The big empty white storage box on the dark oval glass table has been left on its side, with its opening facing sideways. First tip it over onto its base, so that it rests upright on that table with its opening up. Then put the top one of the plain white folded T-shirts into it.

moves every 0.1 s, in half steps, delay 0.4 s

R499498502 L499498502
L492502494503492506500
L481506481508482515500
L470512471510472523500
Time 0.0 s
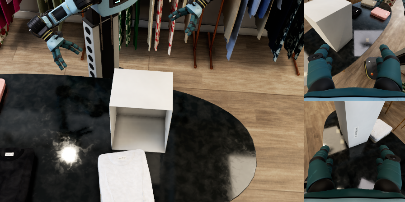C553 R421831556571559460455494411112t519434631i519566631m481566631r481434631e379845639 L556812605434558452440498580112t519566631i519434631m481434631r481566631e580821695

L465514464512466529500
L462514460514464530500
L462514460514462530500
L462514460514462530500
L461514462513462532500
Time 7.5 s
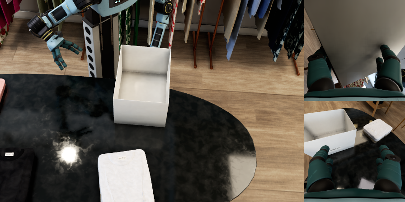C553 R421831556570559460455494411112t519434631i519566631m481566631r481434631e379845638 L514908613475465410502406535112t518567630i519434631m481434631r481566631e539864704

L500504500i500497499
hold
Lt501498501
hold
Rt500512500i500488500m500488500r500512500 L494500508509500500500
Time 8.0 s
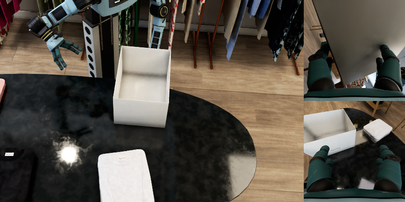C553 R421831556571559460455494411112t519434631i519566631m481566631r481434631e379845639 L514912613474464410502407537112t518567631i519436632m481434631r481566631e534864699

L479498518522500500500
Rt500511500i500489500m500489500r500511500 L466494530535502498500t500498501
Rt500510499i500490499m500490499r500510499 L455490538542504497500
Rt500511500i500490500m500490500r500510500 L449484541543508495500t499498500
Rt500511500i500489500m500489500r500511500 L447480540542512493500t499500500
Rt500512500i500489500m500489500r500511500 L445474537541518490500t499501499
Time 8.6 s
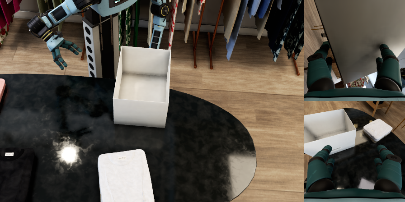C553 R421831556571559460455494411095t519445632i519556632m481556632r481444632e379845639 L512912615475470408502405530112t519566631i519434631m481434631r481566631e540864707

Rt500511500i500489500m500489500r500511500 L442468533538522488500t500502499
Rt500504500i500489500m500489500r500511500 L441464530536526487500
Rt500505500i500496500m500496500r500504500 L440462529534530486500
Ri500496500m500496500r500504500 L440460528532530485500
Rt500507499i500492499m500492499r500508499 L439462522531528484500
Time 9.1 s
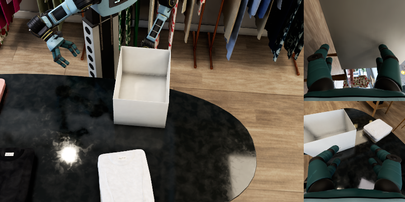C553 R421831556571559460455494411065t519460631i519542631m481542631r481458631e379845639 L502909622469500405498400500112t518565631i519434631m481434631r481566631e550858724

Rt500501500i500499500m500499500r500501500 L445464505527522487500
Ri500499500m500499500r500501500 L456472481521514491500
L470482455515502492500
L482492430512492495500
L488496415509486496500e394544465
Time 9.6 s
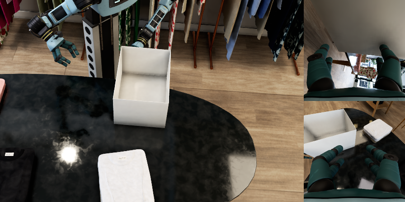C553 R421831556571559460455494411047t519469631i519532631m481532631r481468631e379845639 L489902627453527416486404477112t519566631i519434631m481434631r481566631e549856733

L492498408508482497500
L491498405505480498500
L491498405505480498500
L489498409505480498500
L489498413505482498500
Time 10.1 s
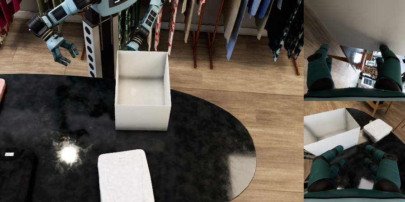C553 R421831557570559460455494411049t519467631i519533631m481533631r481467631e379845639 L483899615455536419482407468112t518566631i519434631m481434631r481566631e529864730

L492498421506484497500e406498437
L492496433505486498500e416492445
L494496459505490498500e435492464
L501494489t500500501e463494492
L514486521
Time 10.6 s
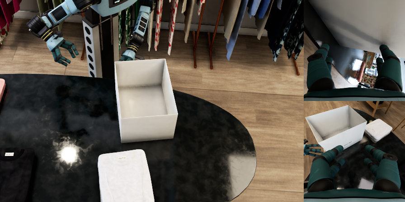C553 R421831556570559460455494411049t519467631i519533631m481533631r481467631e379845639 L481899596466540415485408463112t518566631i519434631m481434631r481566631e511868716

L531474544
L549466562
L560458570t500500499
L568454574
L574452570500498500500
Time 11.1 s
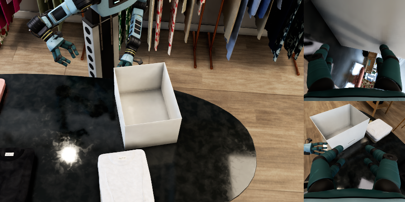C553 R421831556571559460455494411049t519467631i519533631m481533631r481467631e379845639 L482898591471542414486409460112t518566632i519434631m481434631r481566631e504867715

L581452565498496499500
L588452560498494499500
L598454554500490500500
L607454545499488502500
L616454538499484502500
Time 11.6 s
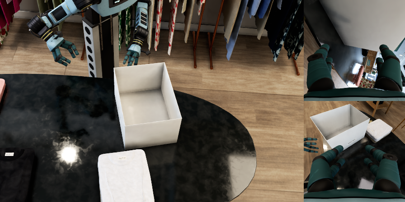C553 R421831556571559460455494411049t519467631i519533631m481533631r481467631e379845639 L495890605472543414487410459112t518566631i519434631m481434631r481566631e512865730

L620454534498482499500
L624454531498480499500
L625456529498480499500
L627454528500480500500
L628454526500480500500
